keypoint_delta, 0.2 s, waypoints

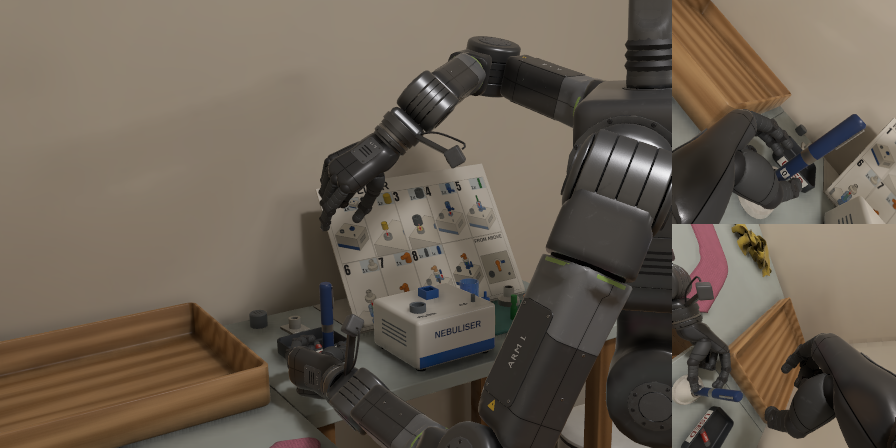R -4 304 1227, -31 87 39, -78 0 -62, 30, tips 15 16 124, 15 78 126, 6 43 74, -10 40 66, -22 40 59. L -42 522 1250, 23 11 97, 97 0 -24, 36, tips 15 -21 125, 24 -72 126, 7 -73 126, -10 -41 63, -21 -39 57. Base. Camera 600, -1 25 97, 100 5 0

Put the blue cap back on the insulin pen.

R500499500497501497504501502t500500501i500500500m499500500r500500500l500500500 L497479475499513500489514499t500501500i500500500m500500500r500500502l500501503 B500500500
